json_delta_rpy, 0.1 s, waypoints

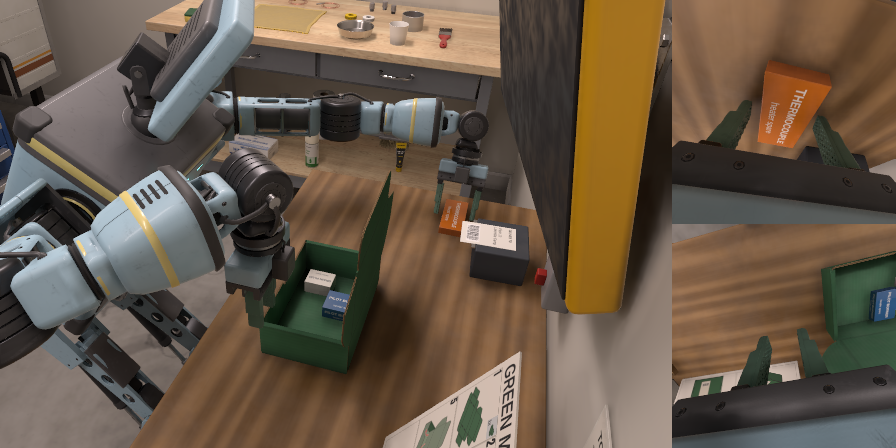R 458 -276 228, -1 0 -100, -1 100 0, 32. L 686 356 19, -1 -40 -92, 100 -2 -1, 75. Base. Camera 704 -794 803, -21 77 -60, 96 28 3

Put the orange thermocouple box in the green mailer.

{"right": {"position": {"x": 0.3, "y": 0.4, "z": -0.5}}, "left": {"rotation": {"roll": 0.1, "pitch": 0.0, "yaw": 0.4}, "grip": 0.62}, "base": {"forward": 0.1, "left": 0.3, "turn_left": 0.0}}
